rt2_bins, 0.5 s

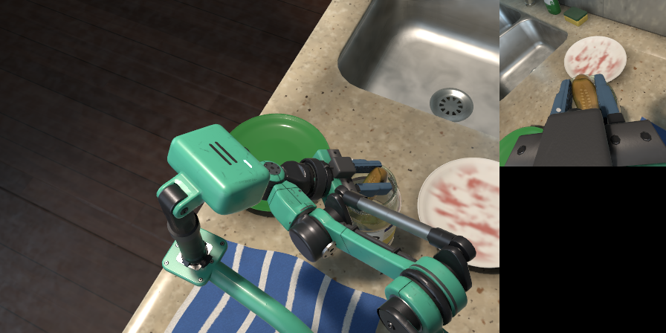R 255 212 178, 62 -63 -46, -71 -71 1, 27. Camera -218 80 1016, 42 31 -85, 48 -88 -9

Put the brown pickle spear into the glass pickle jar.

0 125 130 118 128 128 128 113
